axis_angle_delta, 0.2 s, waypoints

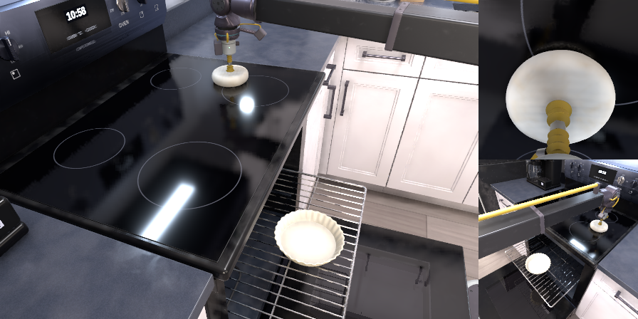R 1093 -154 950, 0 0 -100, -49 87 0, 0. Camera 690 705 1360, 32 -72 -62, -92 -38 -4

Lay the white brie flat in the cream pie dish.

position: -0.8 0.5 3.0; rotation: -0.23 -0.97 0.04 0.2
